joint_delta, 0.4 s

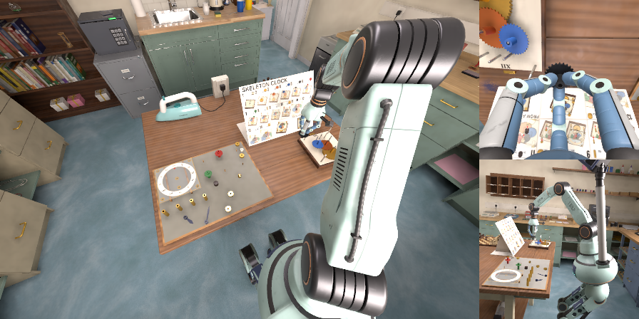R joints 37 28 91 7 55 -101, 410 -320 143, -1 0 -100, 50 87 0, 7, tips 0 -11 146, 11 7 146, -9 5 147. Torso joints 222. Base. Head -24 55. Camera 41 181 679, 52 -23 -82, -41 -91 0

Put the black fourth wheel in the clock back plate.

R576595358501553523493t500508496i489494494m511495494 B500500500 E501500
